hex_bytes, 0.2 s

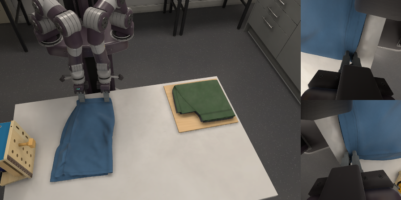R -331 1121 825, 2 97 -25, 9 -25 -96, 12. L -193 1122 834, 2 96 -27, -9 27 96, 12. Base. Camera 1139, 4 80 60, 100 -5 0

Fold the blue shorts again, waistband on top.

8008178067F97FA809EFD8057E77FC7F2808802F0D800800800
